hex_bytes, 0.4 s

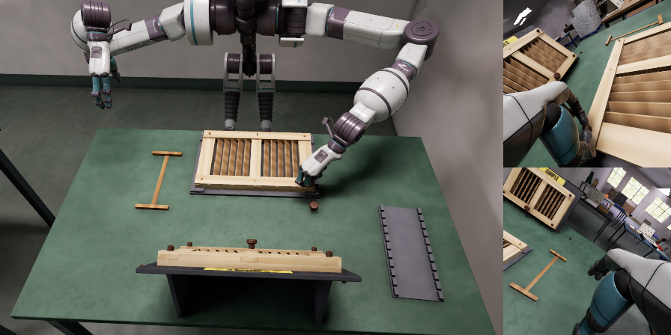R -498 776 1013, 0 100 0, -4 0 -100, 119, tips 21 -14 152, 30 130 154, 6 130 155. L 206 1010 778, -4 100 -2, 79 5 61, 2, tips 24 -41 133, 27 -72 135, 9 -55 79. Base. Camera 1055, 0 76 65, 100 0 0

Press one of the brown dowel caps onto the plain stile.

800800800800800800000800800800800800800800800800814802812800800800FFF800800800800800800800800800800800800
